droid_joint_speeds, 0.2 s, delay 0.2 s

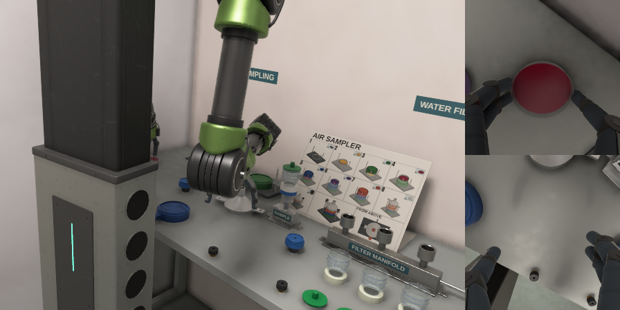R joints -11 -21 120 40 -108 81, 288 -113 104, 0 0 -100, 49 -87 0, 122, tips 0 -70 145, 12 69 147, -12 69 147. L joints 28 19 63 13 -44 161, 584 474 29, 0 0 -100, 97 26 0, 80, tips 0 49 145, 12 -49 146, -12 -48 146. Torso joints 787. Base. Camera -649 -621 582, 83 46 -30, 51 -86 9

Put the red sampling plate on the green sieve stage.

[0.00, 0.00, 0.00, 0.00, 0.00, 0.00, 0.04, 0.000, 0.000, 0.000, 0.000, 0.000, 0.000, 0.000, 0.000, 0.000, -0.36, -0.25, 0.45, 0.10, -0.22, -0.12, 0.48, 0.000, 0.000, 0.000, 0.000, 0.000, 0.000, 0.000, 0.000, 0.000, 0.000, 0.000, 0.000, 0.00]
